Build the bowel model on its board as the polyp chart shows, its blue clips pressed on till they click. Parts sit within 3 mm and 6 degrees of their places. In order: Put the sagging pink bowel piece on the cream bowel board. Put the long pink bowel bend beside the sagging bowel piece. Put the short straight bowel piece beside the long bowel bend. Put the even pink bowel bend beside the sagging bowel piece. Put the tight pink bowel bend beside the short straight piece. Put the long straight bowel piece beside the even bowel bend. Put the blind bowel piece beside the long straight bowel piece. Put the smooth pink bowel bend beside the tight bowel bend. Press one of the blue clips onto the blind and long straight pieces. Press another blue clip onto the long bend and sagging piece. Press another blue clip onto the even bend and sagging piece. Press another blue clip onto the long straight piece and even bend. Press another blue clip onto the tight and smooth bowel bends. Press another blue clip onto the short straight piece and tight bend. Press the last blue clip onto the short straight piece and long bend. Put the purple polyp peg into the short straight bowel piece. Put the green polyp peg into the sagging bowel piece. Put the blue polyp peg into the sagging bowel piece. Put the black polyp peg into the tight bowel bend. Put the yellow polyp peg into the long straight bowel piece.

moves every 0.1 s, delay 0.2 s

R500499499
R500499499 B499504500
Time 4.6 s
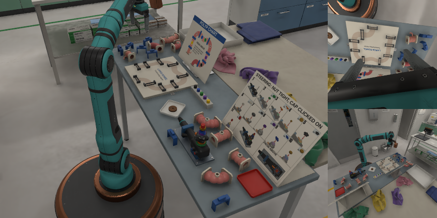C540 R469680636500600500432500574110

B495516500
B490531500
B486545500
B483553499
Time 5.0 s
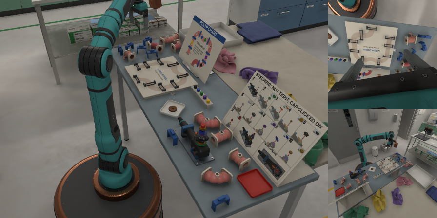C540 R466680638499600500432500574110

B482555499
B484551500
B487542500
B491529500
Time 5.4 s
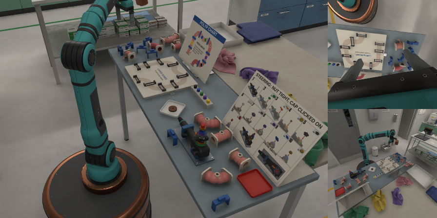C540 R446680649500600500433500574110

hold
hold
hold
hold
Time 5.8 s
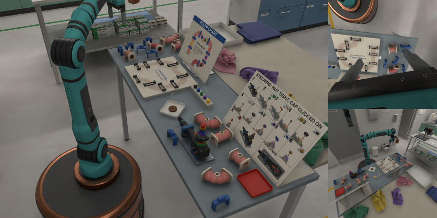C540 R437680654500600500433500574110

hold
hold
hold
R507500506500500500460
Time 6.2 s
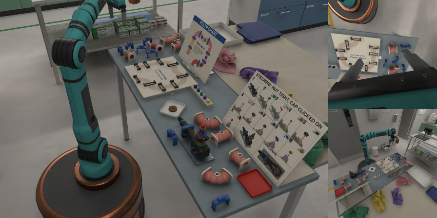C540 R437680654500600500433500574110

R515503515500500500460
R526512527500501500460
R533520534500501500475
R538527539
R541530542500501500500
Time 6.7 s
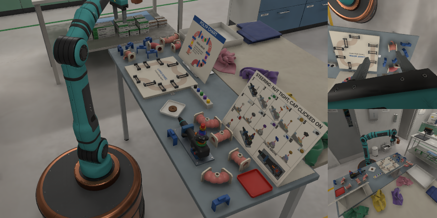C540 R443682660500600500433500574053

R542531544
R543531544501502500500
R543532544
R543531543
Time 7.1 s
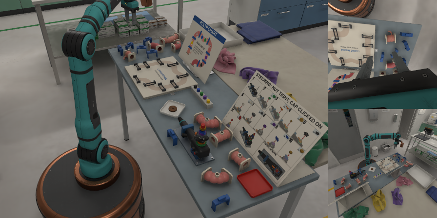C540 R455691673499600499434500575053

R543531543500501499500
R543531544500501499500
R543531544
R543531544501501500500
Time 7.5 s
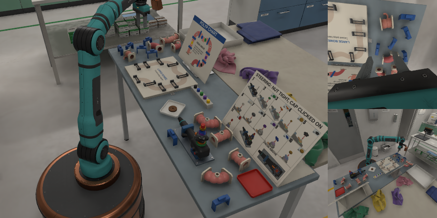C540 R470702689499600500435500576053

R543531543501502500500
R543531544
R542532544
R543532544500501499500
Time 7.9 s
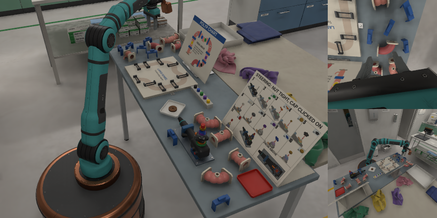C540 R484713704499600500436500577053

R543532543
R542531543500502499500
R539529541
R536527536
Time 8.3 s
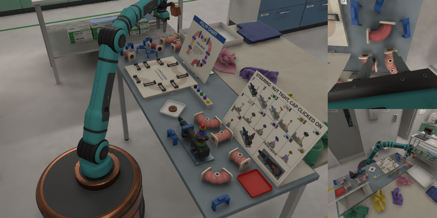C540 R501726722500600499437500578053

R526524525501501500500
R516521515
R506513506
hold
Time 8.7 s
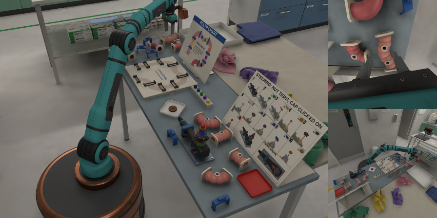C540 R511735733500600499438500579053

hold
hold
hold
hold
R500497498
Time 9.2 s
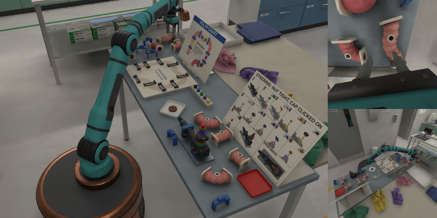C540 R513739735500600500438500579053

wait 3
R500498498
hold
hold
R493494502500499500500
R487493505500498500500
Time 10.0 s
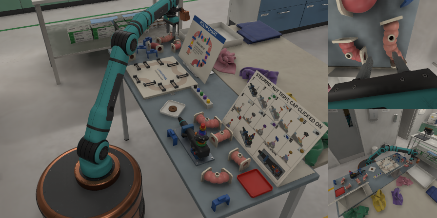C540 R513738735500600500438500579053

R481501509500497500500
R481513509500497500500
R486526506
R492531503
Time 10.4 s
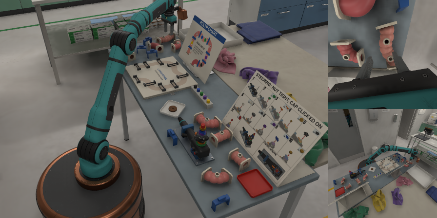C540 R509738737500600500437500577053

R497529499
R500523498
R500513498
hold
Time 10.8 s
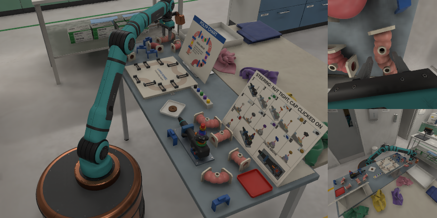C540 R506748739500600500436500577053

hold
R500498499
hold
R500499499500500500460
R500498499500500500460
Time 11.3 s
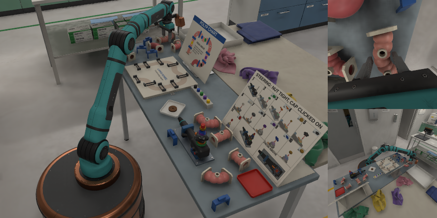C540 R506751738500600500436500577053

R500498499500500500460
R500498499500500500490
R500496499500500500490
R500487499500500500490
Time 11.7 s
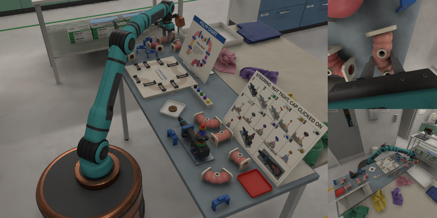C540 R506751739500600500436500577040

R499476497500501500500
R496464487501506500500
R493457474501513500500
R489456456500522500500
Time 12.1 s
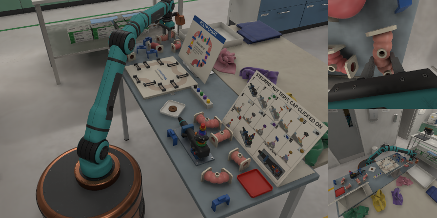C540 R506747738500600499436500577040

R486461443500529500500
R485470433500534500500
R487476427500537500500
R492481424499538500500
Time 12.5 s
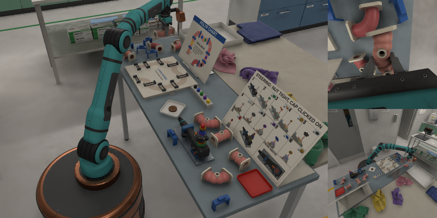C540 R502732721500600500464500593040

R497484424499538500500
R503490424499538500500
R510496424499539500500
R517503425499539500500
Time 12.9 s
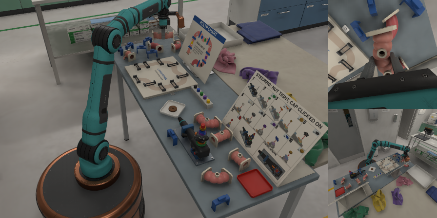C540 R500728699500600500503500600040

R522509426499539500500
R526512428499538500500
R528513429500538500500
R528514430500538500500
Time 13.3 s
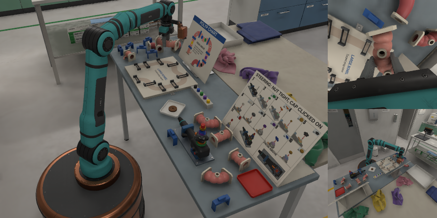C540 R506729674499600500547500588040

R526514431499537500500
R521513436499534500500
R516513445499529499500
R509515462499519499500
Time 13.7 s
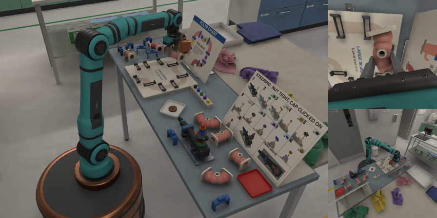C540 R515734650499600501581501559040

R505516478499511499500
R502512492
hold
hold
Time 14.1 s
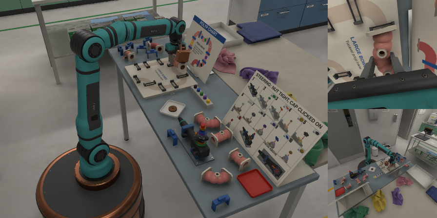C540 R518740638500600500592500539040

R499499499
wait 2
R500503500
R500508500
R500512500501501500500
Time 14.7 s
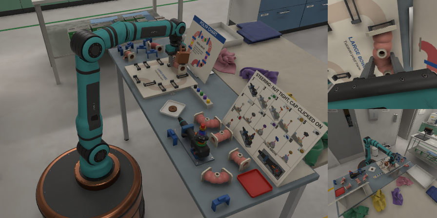C540 R518741638500600500592500538040

R500512500
R499511499
R499509499500500500500
R499506499
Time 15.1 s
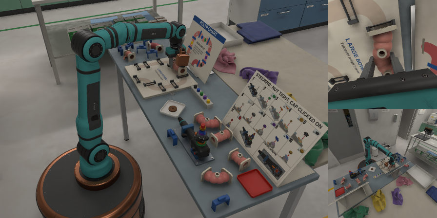C540 R518745638500600501593500538040

hold
hold
R500500500500500500513
hold
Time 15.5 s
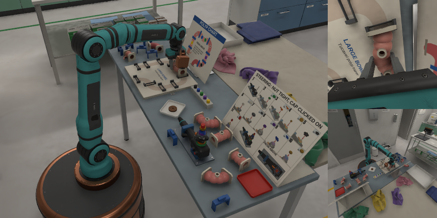C540 R518747638500600501593500538040

hold
R499499499
R499497499
R499488498
R500476496
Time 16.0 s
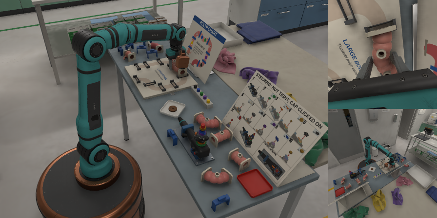C540 R519747638499600501593500538053

R503464486500498500500
R507458474500496500500
R511465457500493500500
R514476445500491500500
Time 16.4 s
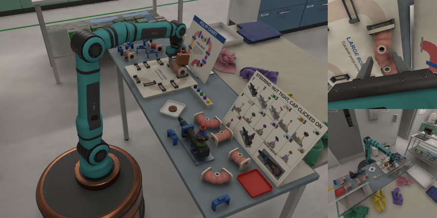C540 R519741637500600501592500538053

R516489436500490500500
R517497433499489500500
R517500432499489500500
R517502432499489499500
